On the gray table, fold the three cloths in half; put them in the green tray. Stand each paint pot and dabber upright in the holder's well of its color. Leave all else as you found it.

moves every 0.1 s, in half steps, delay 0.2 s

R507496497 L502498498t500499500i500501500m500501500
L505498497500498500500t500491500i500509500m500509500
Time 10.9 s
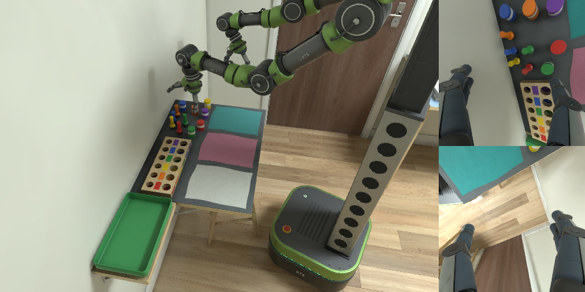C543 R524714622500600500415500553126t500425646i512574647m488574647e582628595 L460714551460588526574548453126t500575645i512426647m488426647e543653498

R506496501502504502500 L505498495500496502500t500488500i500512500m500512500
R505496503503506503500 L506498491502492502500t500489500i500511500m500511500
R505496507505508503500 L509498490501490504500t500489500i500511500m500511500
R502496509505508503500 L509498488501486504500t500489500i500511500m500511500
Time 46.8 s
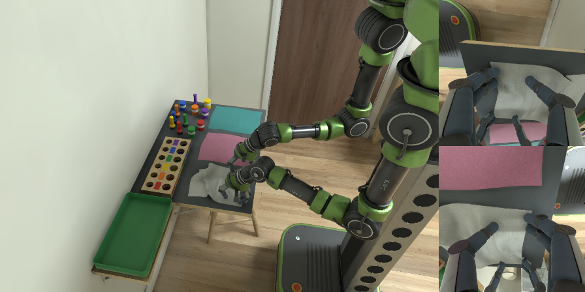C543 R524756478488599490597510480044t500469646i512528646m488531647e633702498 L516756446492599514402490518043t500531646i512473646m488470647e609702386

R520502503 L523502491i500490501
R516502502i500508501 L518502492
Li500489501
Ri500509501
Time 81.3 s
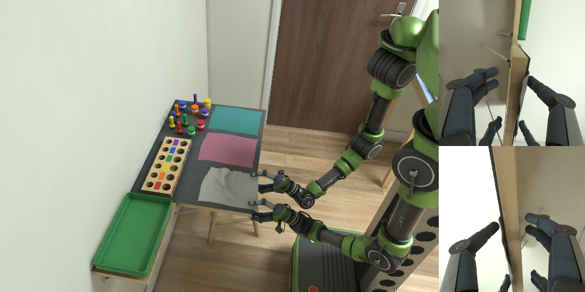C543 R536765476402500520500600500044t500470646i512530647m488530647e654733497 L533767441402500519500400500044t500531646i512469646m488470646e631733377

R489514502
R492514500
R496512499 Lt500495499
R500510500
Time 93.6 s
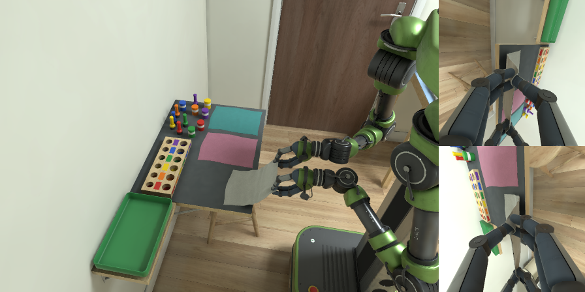C543 R558731472428568514567573487000t500496646i512505648m488504647e673727517 L553731437428568514433427513000t500506646i512497648m488497646e640726351

R471504510494500474500 L468504505496500474500
R463506510493500468500 L459506507493500468500
R459508511492500463500 L453508510494500464500
R456508513492500461500 L449508509492500461500
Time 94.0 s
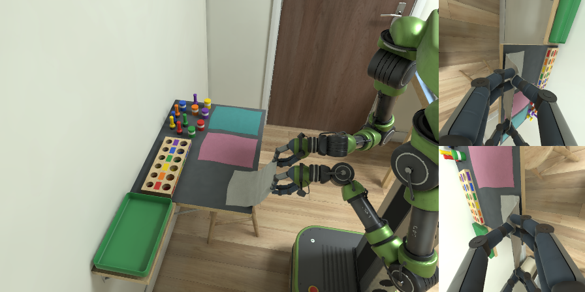C543 R556731472437577512575564485000t500496646i512505648m488504647e669729509 L550731438437577513425436515000t500506646i512497648m488497646e640729361

R454510512492500461500 L449510509492500461500
R455510510493500459500 L451508509492500461500
R455510510493500459500 L453508510491500459500
R457508511493500459500 L453508508491500459500
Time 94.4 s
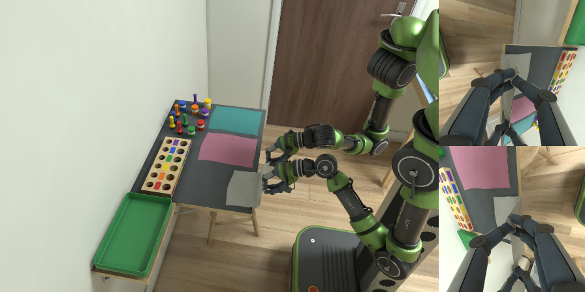C543 R550733474452587509586549483000t500496646i512505648m488504647e660732500 L543733439452587510414451517000t500506646i512497648m488497646e635732373

R457508511493500459500 L453508508491500459500
R457508511493500459500 L455508506492500461500
R457508509492500461500 L457508507492500461500
R459508509492500461500 L458508505492500461500
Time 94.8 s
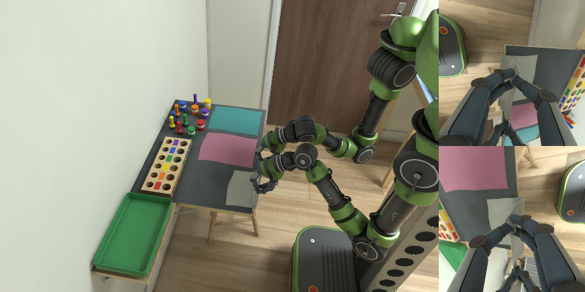C543 R542735475476597504595524481000t500496646i512505648m488504647e638733491 L535735441476597505405476519000t500506645i512497648m488497646e618733390

R459508509492500461500 L458510505492500461500
R461510510493500459500 L460512505493500459500
R461514510493500459500 L461514508493500459500
R463518510493500459500 L462518506493500459500
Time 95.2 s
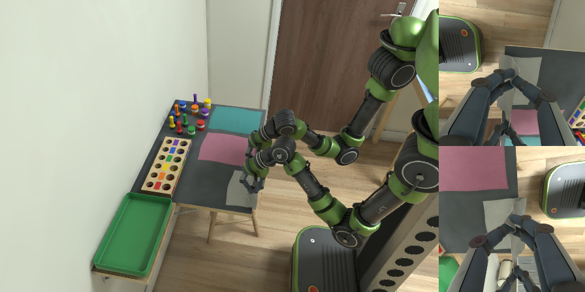C543 R535737476498600500598502481000t500496646i512505648m488504647e621730488 L529737442498600501402498520000t500506645i512497648m488497646e604730399

R461522510492500461500 L462522506492500461500
R463526510492502461500 L462526506492498461500
R465530508492502461500 L464530506490498461500
R470532507492502461500 L466532505492498461500
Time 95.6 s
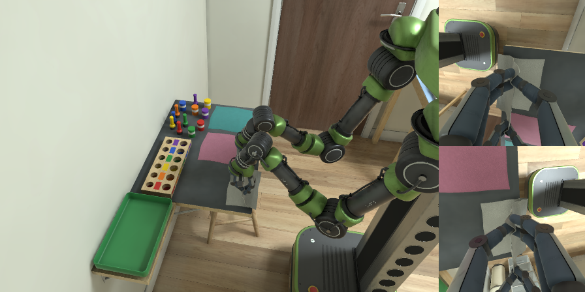C543 R529740478520598496596479482000t500496646i512505648m488503647e607725487 L523740444520598496404521520000t500506645i512497648m488497646e591725404

R472532508494500464500 L470532504492500463500
R476532507493500466500 L475532502493500466500
R480532506495500468500 L481532502493500468500
R485530505495500470500 L484530500494500472500
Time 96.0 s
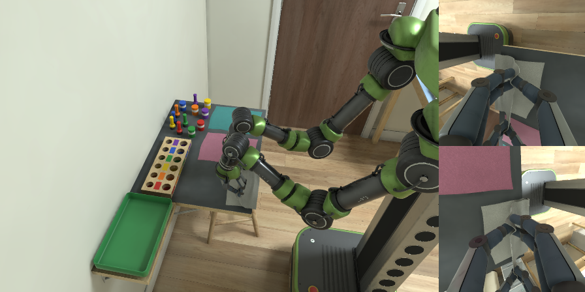C543 R525745479539592492590460483000t500496646i512505648m488503647e598721488 L518745444539592493410540518000t500506645i512497648m488497646e582720408

R487528503496500474500 L485528501496500474500
R491526504497502479500 L490526500495498478500
R493522503498502483500 L492522500496498483500
R495518503497502485500 L496518499497500487500
